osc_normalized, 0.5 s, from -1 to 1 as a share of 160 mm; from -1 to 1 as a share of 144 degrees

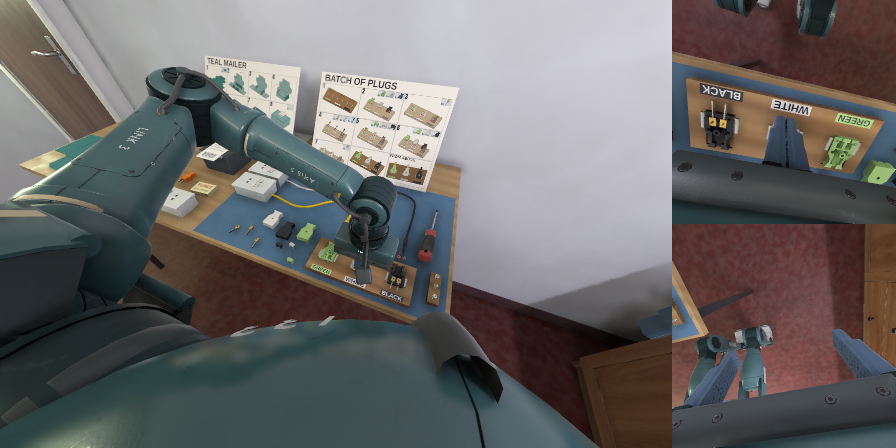R 329 -350 201, 0 0 -100, 0 -100 0, 110. L 353 77 44, 0 1 -100, 0 100 1, 0. Base. Head 23 49. Camera 101 30 485, 61 26 -75, 39 -92 0

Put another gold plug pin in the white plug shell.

[0.000, 0.000, 0.000, 0.000, 0.000, 0.000, -1.00, -0.004, -0.001, -0.043, 0.000, 0.000, 0.000, 1.00, 0.000, 0.000, 0.000, 0.000, 0.000]
